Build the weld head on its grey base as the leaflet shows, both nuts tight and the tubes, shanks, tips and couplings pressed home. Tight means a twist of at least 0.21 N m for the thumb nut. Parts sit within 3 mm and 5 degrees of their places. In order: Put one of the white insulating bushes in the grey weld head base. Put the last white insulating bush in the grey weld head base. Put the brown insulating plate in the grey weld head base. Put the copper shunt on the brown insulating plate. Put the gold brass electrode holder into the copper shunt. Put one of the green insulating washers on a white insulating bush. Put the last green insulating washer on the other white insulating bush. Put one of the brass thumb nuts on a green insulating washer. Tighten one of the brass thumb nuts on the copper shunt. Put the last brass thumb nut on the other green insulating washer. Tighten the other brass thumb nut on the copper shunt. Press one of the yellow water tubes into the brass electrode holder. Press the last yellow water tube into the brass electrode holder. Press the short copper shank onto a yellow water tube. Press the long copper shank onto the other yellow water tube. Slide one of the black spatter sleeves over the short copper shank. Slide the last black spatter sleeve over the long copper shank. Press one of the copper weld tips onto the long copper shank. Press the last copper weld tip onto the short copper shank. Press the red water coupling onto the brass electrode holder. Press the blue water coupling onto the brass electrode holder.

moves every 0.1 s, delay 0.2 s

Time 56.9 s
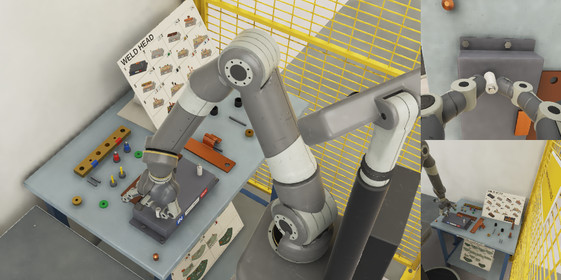C549 R465838477491599506419489557009t500483675i530598676m500515678r470598676e520684462

R500504500
R500503500
hold
hold
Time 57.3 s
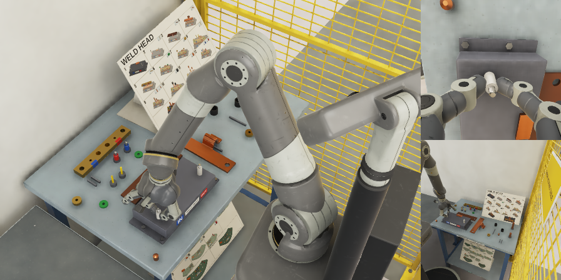C549 R465840477491599506419489557009t500483675i530598676m500515678r470598676e519685462

hold
R501501500t500504498m500493497
Rt500500499m500499500
Rt500498500m500501500
R500500500t500497500m500503500
R500499500t500496500m500504500
R500497500t500492500i500508496m500508500r500508496
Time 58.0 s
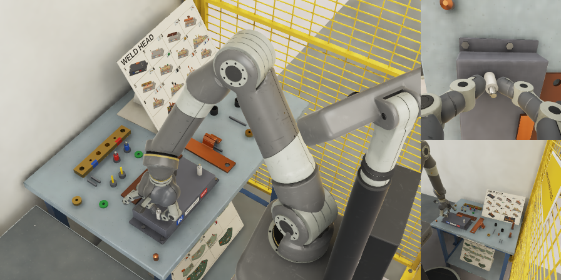C549 R465840477491599506419489557012t500482675i530598676m500517678r470598676e519685462

R500492500t500484500i500515491m500516500r500515491
R500486500t500484501i500515491m500515500r500515491
R499476500i500511492r500511492
R496469501500503499500i500510492r500510492
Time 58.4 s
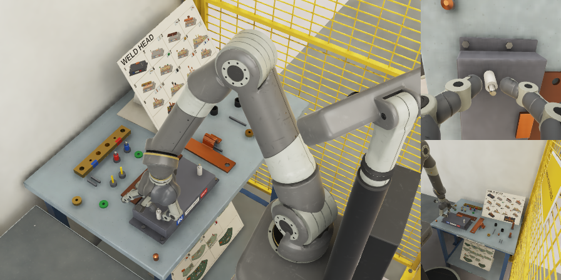C549 R465838477491599506419489557032t500472675i530607671m500527678r470607671e522683461

R483471504498514498500i500506495r500506495e507496496
R469479507497525497500t500499500i500508494r500508494e490505505
R463487510496531496500e479511508
R464491511495532496500
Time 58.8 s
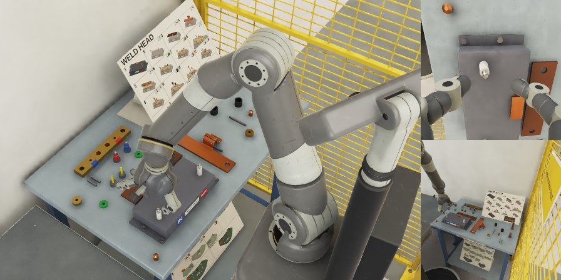C549 R460825478493600506428491569048t500463676i530614666m500535678r470614666e525681459

R467493511495532498500i500506495r500506495
R470495513495532499500
R473496515495532499500
R476497516495532500500i500502498r500502498
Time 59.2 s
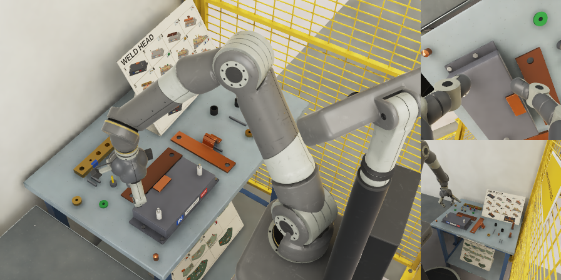C549 R445821483500600500471500596049t500463676i530622659m500535678r470622659e515687463

R479498517495533501500
R483499519495533501500
R485500519495532502500i500503497r500503497
R487500520496532503500i500503497r500503497
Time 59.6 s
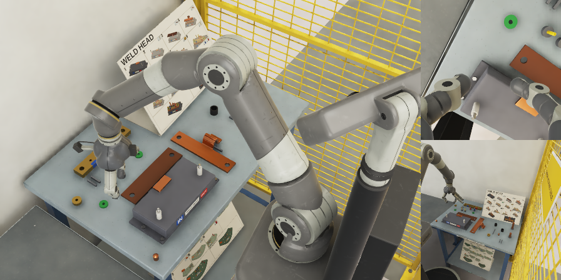C549 R435820490498600492522508597049t500463676i530623659m500535678r470623659e509693467

R491500522496532503500e501504509
R493500522496532504500e504502509
R496500524497532505500
R499500524497533505500
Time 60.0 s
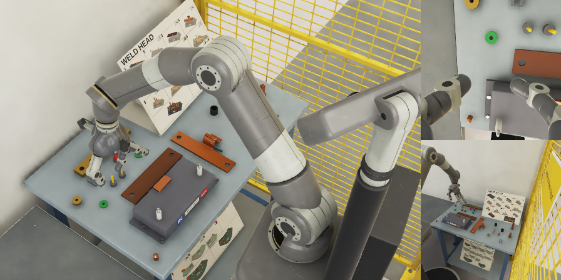C549 R429820499490599488566516573049t500463676i530622659m500535678r470622659e508695471

R502499524498533505500
R504500526499532505500
R506501527499532506500
R509504528500532506500r500504496
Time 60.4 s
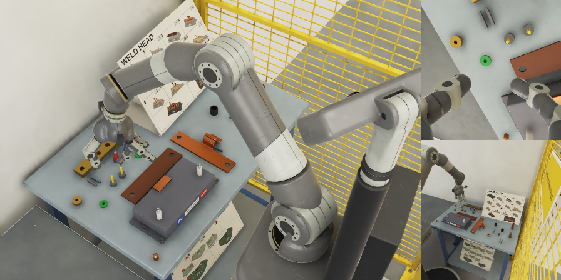C549 R429820511477597492592524530049t500463676i530622659m500535678r470622659e510694471

R512508529501532505500
R513512528501531505500
R515518528502530505500
R516524528503528504500
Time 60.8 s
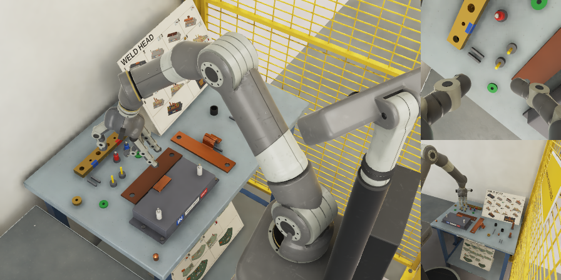C549 R434824525468594507591533477049t500463676i530622659m500535678r470622659e510693470

R513528521502521503500
R509529514502514502500
R506524508502508501500
R502517502501503500500
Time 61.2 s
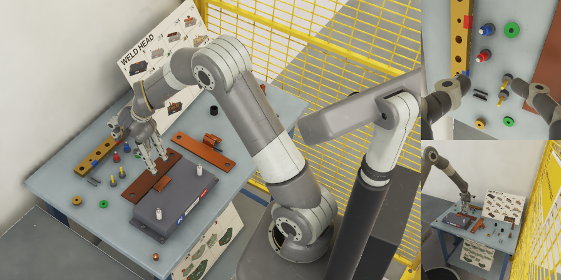C549 R439834535468592520578538450049t500463676i530622659m500535678r470622659e506697472

R501509499
hold
hold
hold
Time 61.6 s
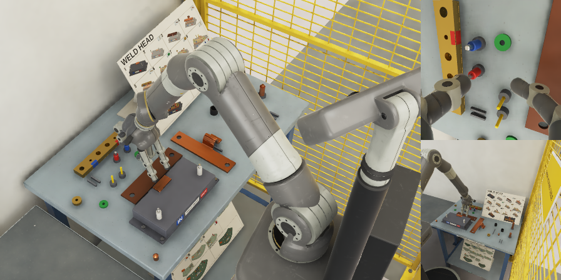C549 R440840536468592522575539447049t500463676i530622659m500535678r470622659e504700474

R500505499
R501509499
R501513499
R501514500
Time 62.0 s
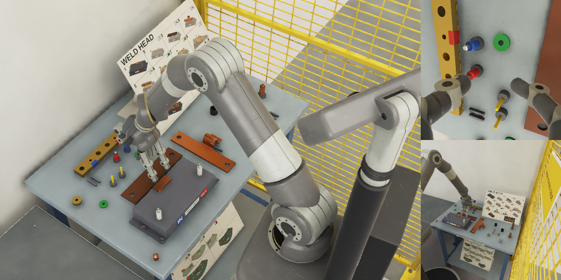C549 R440842536468592522575539447049t500463676i530622659m500535678r470622659e504701475

R500512500
R500507500
R500502500
R499500500
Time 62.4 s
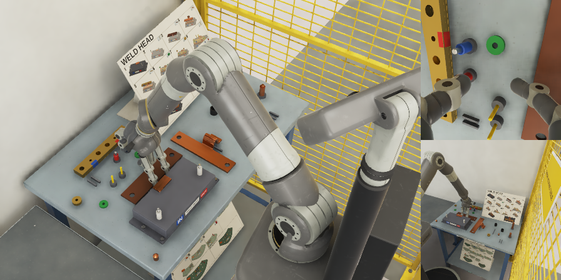C549 R440847536468592522575539447049t500463676i530622659m500535678r470622659e503703478

R497500502
R495501504
R494500504
R493500504i500502498r500503498e498503502
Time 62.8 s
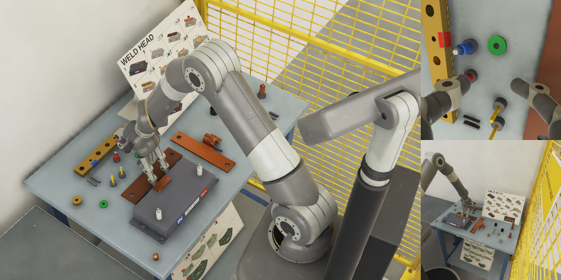C549 R439847537468592522575539447049t500463676i530622659m500535678r470622659e502704478

R493500505i500503498
R494499505i500503497r500503497
R498499501i500503496r500501499
R501498499i500501499
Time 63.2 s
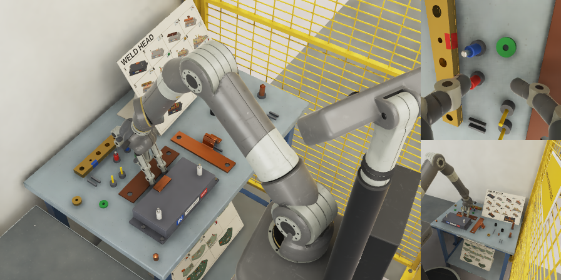C549 R437847539469592522575538447049t500463676i530624658m500535678r470624657e500706479

R502493499
R501487500
R500484500
R500485499
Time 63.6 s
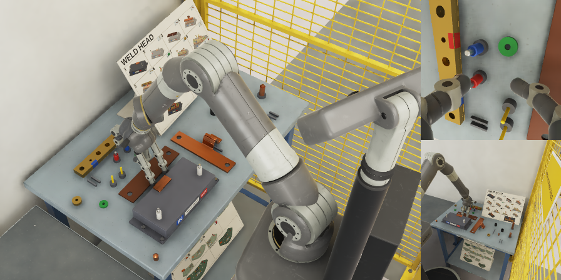C549 R437844538468592523575539447049t500463676i530625656m500535678r470625657e501704477

R500490500
hold
hold
hold
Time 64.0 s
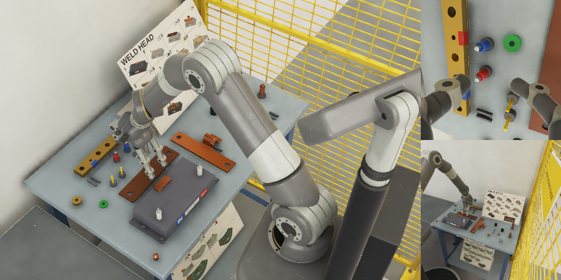C549 R437840538468592522575539447049t500463676i530625657m500535678r470625657e502701475

R501494499500497500500
R501487499500494499500
R502483499499488498500
R502484497498482498500
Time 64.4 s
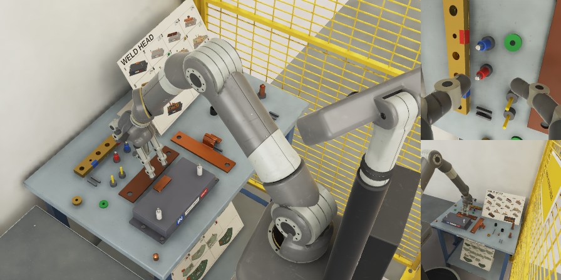C549 R437837538468592521578538451049t500463676i530625657m500535678r470625657e504700474

R504485498498475497500
R504486497499470497500
R504488496499467496500
R504491496499467496500e514506519
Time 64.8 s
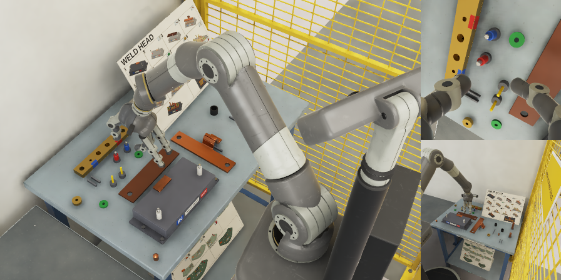C549 R439830536467594508592534482049t500463676i530625657m500535678r470625657e512698479

R504493496499467496500
R505494497500467496500
R504496495501467496500
R503498495501467496500
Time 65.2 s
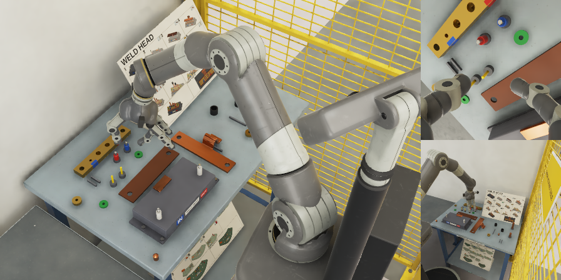C549 R441827534474596492591527531049t500463676i530625657m500535678r470625657e516700486

R503499495501466496500
R504500495502467497500
R503500494503467497500
R504501494504467497500e498505504
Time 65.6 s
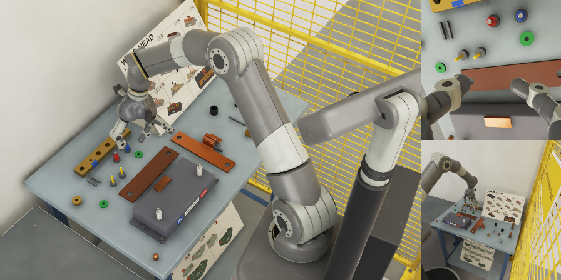C549 R443826532485598484565521573049t500463676i530625657m500535678r470625657e515704489

R504503494504467498500
R504503495503467498500
R504504494504467499500
R504506493504468500500
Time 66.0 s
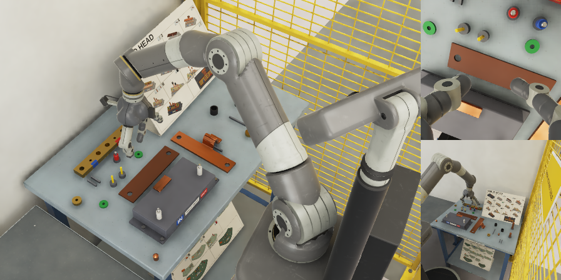C549 R445827529497599486520515597049t500463676i530625657m500535678r470625657e514705490

R505508494504468500500
R504509494504468500500
R504511494504468501500
R505513493504468502500e505500503
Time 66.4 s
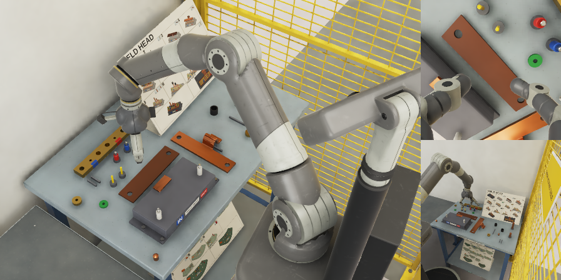C549 R447831527502600492469508595049t500463676i530625657m500535678r470625657e514705490

R505516494504469502500e506502506
R505519495503471502500e504504507
R503523495502476502500
R503524496501483502500
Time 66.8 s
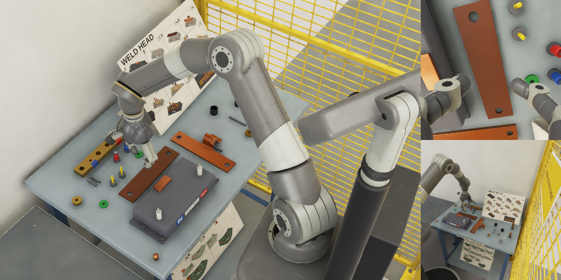C549 R449838524502600499428502569049t500463676i530625657m500535678r470625657e516706492

R502521498501491501500
R501516500501497501500
R500509500
R500502500500500500500
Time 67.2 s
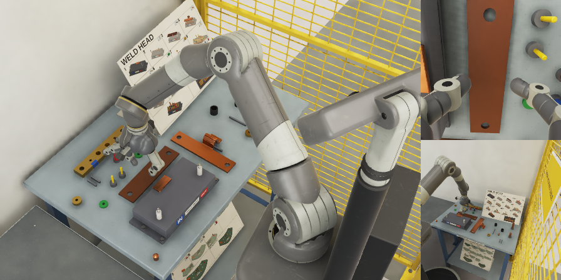C549 R449847523500600500417500556049t500463676i530625657m500535678r470625657e515710495

hold
hold
R501504500
R502508500
R501512500
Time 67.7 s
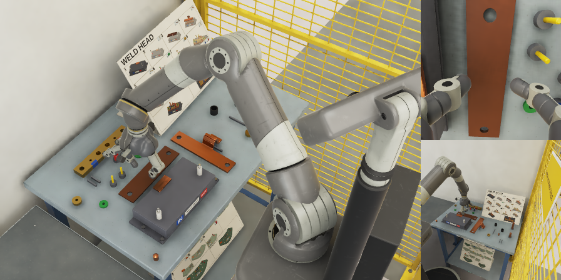C549 R449848523500600500417500556049t500463676i530625657m500535678r470625657e515710495

R500513500
R500510500
R500506500
R500503500
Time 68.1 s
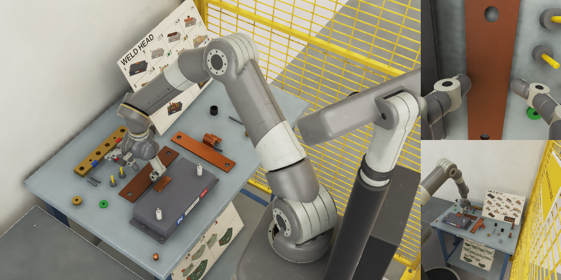C549 R450853523500600500417500556049t500463676i530625657m500535678r470625657e513713497

hold
hold
Rt500505500m500495500
hold
Rt500505500m500495500
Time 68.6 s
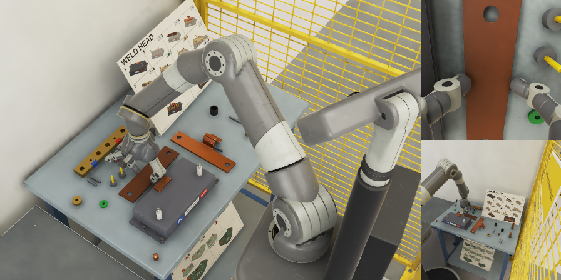C549 R450854523500600500417500556048t500463676i530625657m500534678r470625657e513714497

Rt500505500m500495500
Rt500506500m500495500
Rm500495500
Rt500506500m500494500
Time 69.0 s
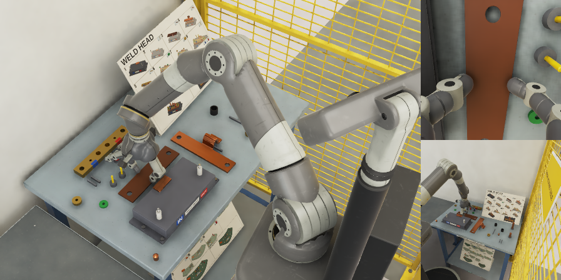C549 R450854523500600500417500556039t500467676i530625657m500530678r470625657e513713497

Rt500506500m500494500
Rt500501500
Rt500506498i500499501m500492497r500499501
Rt500515495i500494505m500478492r500494505
Rt500524491i500493506m500466485r500493506
Rt500526490i500493506m500463483r500493506
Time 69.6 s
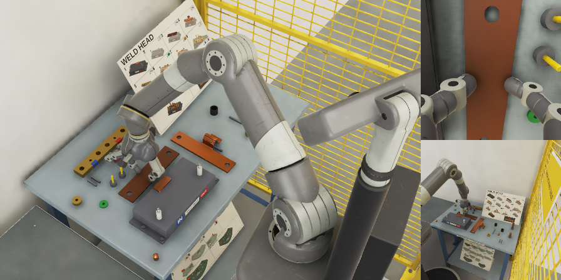C549 R450854523500600500417500556035t500470677i530625657m500527679r470624657e513713497

Ri500492506r500492506
Ri500492506r500492506
Ri500492506r500492506
Ri500492505r500492505
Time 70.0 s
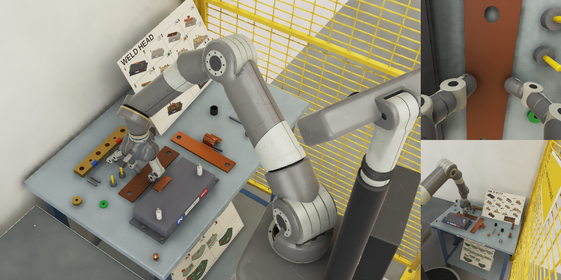C549 R450854523500600500417500556035t500470676i530616664m500527679r470615665e513713497

R500498500i500492505r500492505
R500492500i500492505r500493504
R501481499i500492504r500493504
R502471497
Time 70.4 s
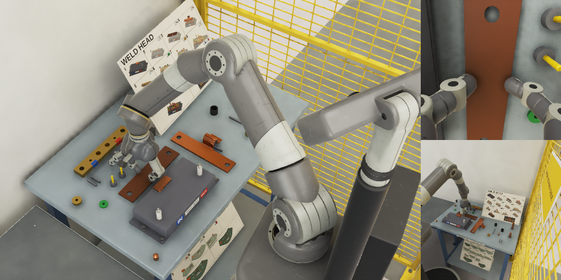C549 R450853523500600500417500556035t500470676i530606671m500527679r470606671e513712496

R505462494i500496502r500495502
R509457490i500495502r500496502
R514456485
R518460479499501499500r500496502e525470478
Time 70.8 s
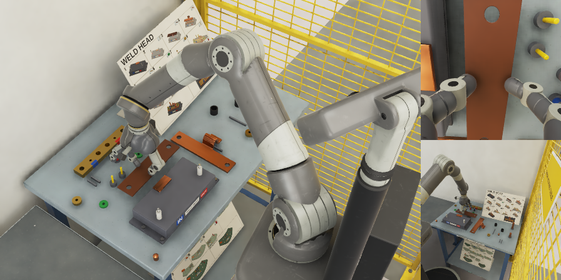C549 R451839521499600501417499556035t500470676i530599674m500527679r470599675e520702490

R524466474
R528474471
R530484467
R531494464499501500500
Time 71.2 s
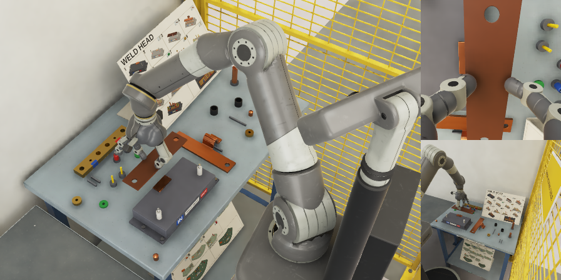C549 R460823511500600500417499556035t500470676i530595676m500527679r470595676e531688478

R530504467
R524513474
R515518484
R505517493
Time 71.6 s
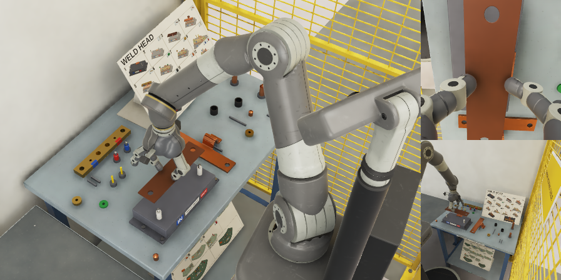C549 R474822496499600500418499557035t500470676i530595676m500527679r470595677e537681467

R501512498
hold
hold
hold
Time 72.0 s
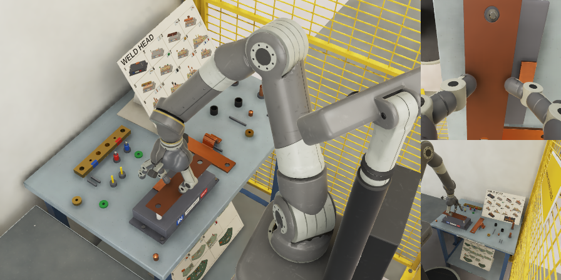C549 R476828494500600500418500557035t500470676i530595676m500527679r470595677e535683470

R499501501501500500500
R499501501502500500500
R499501500
R500501500
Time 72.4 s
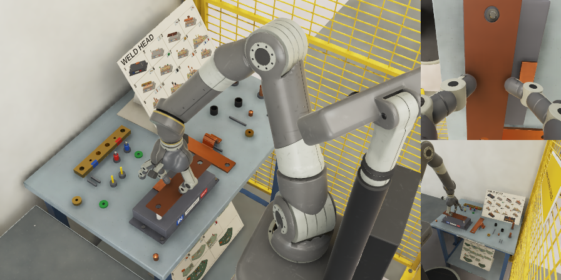C549 R476828494500600501418499557035t500470676i530595676m500527679r470595677e534683469

R500503500
R500505500
R500506500
R500506500
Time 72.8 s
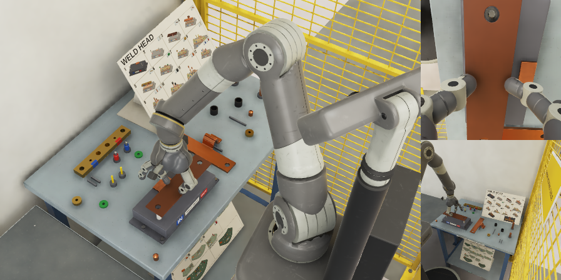C549 R476830494500600501418499557035t500470676i530595676m500527679r470595677e533683470

R500506500
R500506500
R500505500
R500503500
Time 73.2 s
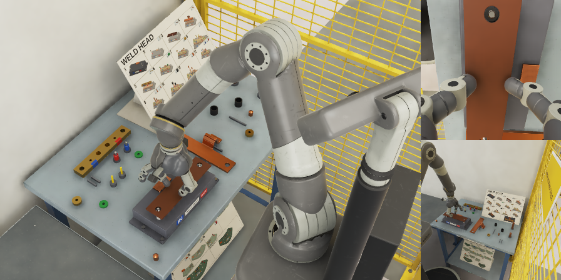C549 R476833494500600501418499557035t500470676i530595676m500527679r470595677e532685472

R500502500500499500500
R501501500500498500500
R500501500500500500500
R500501500500503500500
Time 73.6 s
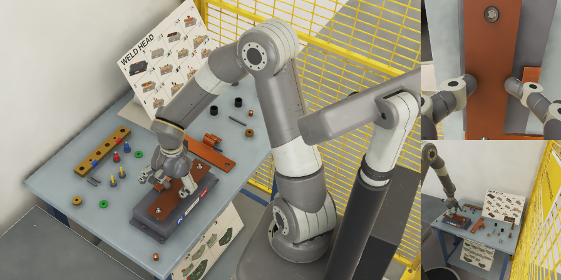C549 R476834494500600501417499556035t500470676i530595676m500527679r470595677e531685473

R500500500501502500500
R500500500501499500500
hold
hold
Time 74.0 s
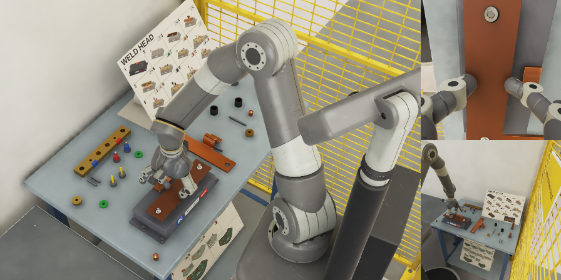C549 R476835494500600502418499558035t500470676i530595676m500527679r470595677e530685472

hold
R500502500
R500504500
R500505500e500504507
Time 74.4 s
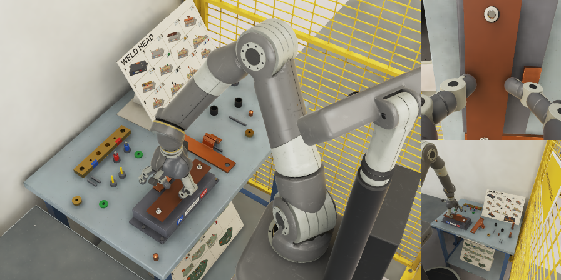C549 R476835494500600502418499557035t500470676i530595676m500527679r470595677e530686473

R500505499499499499500e500504507
R501504500
R500504500500500500500
R500505500
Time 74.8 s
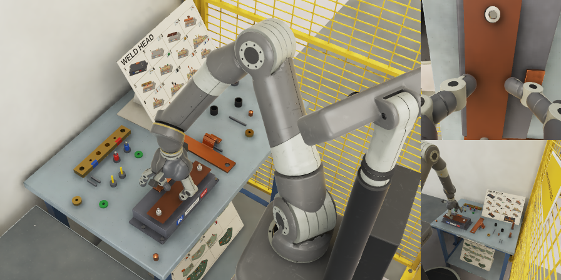C549 R476837494500600501417500556035t500470676i530595676m500527679r470595677e529687475

R500505500
R500505500
R500504499
R500504499500499500500
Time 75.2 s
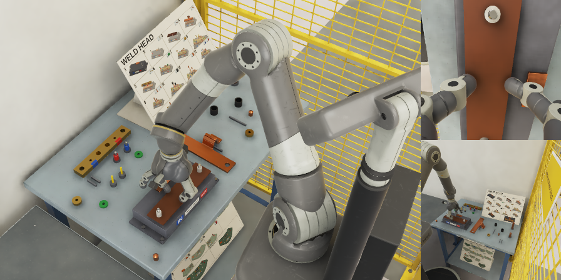C549 R476840494500600501417500556035t500470676i530595676m500527679r470595677e528688476

R500503500
hold
hold
hold
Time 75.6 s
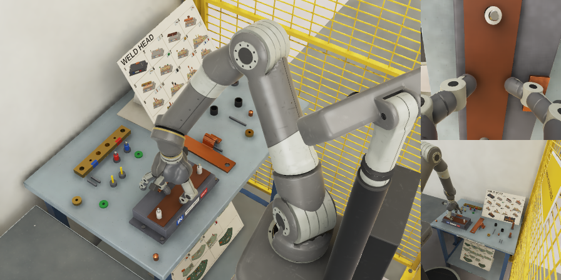C549 R476841494500600501417500556035t500470676i530595676m500527679r470595677e527689477

R500500500t500523491i500502499m500467485r500503498
Rt500511496i500514493m500483493r500514492
Rt500497499i500522487m500502499r500520489
Rt500491500i500520487m500509500r500522487
Rt500490500i500516489m500511500r500517488
Rt500492500i500511491m500509500r500508493
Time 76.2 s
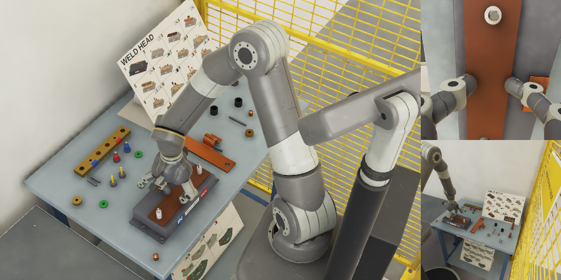C549 R476841494500600501417500556035t500469676i530610668m500528678r470610668e527689477

Rt500496500m500504500r500505496
Rt500499500r500504496
R501497501500501500500i500505496m500499500
R501491502500503500500i500505496
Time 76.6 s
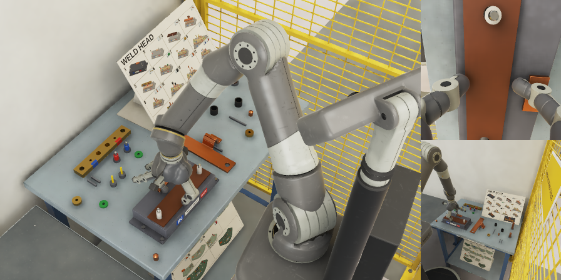C549 R476841494500600501417500556053t500461676i530620661m500537678r470622660e527689477

R502488505500508500500
R504489511500515500500i500503497
R507492516500522500500
R509494521500529501500
